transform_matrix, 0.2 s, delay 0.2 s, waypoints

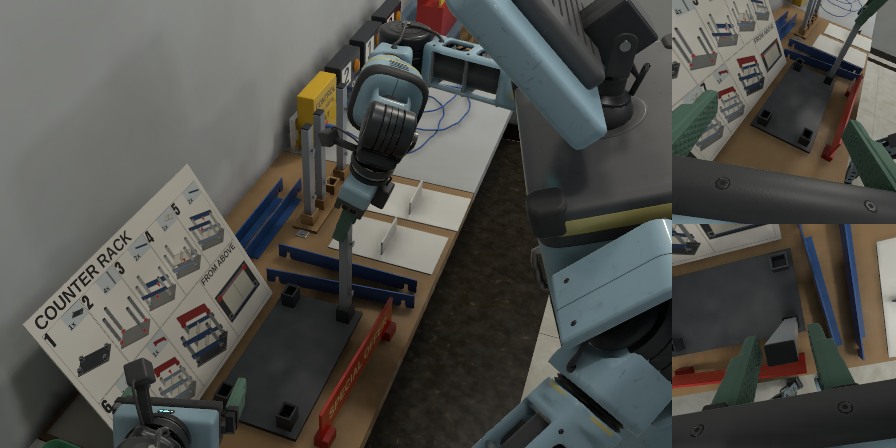R 405 -122 226, 30 -8 -95, -25 -97 0, 42. L 551 266 264, 5 -91 -40, -100 -5 -1, 110. Base. Camera 294 826 986, 10 -78 -62, -99 -13 -1
right matrix: 0.921 -0.247 0.302 0.405 -0.236 -0.969 -0.075 -0.122 0.311 -0.002 -0.950 0.226; gripper: 0.042
left matrix: 0.014 -0.999 0.050 0.551 -0.404 -0.051 -0.913 0.266 0.915 -0.007 -0.404 0.264; gripper: 0.110
base: 0.000 0.000 0.000

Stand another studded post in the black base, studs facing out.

right matrix: 0.921 -0.247 0.301 0.398 -0.235 -0.969 -0.075 -0.140 0.310 -0.001 -0.951 0.271
left matrix: 0.014 -0.999 0.050 0.550 -0.404 -0.051 -0.913 0.266 0.915 -0.007 -0.404 0.264
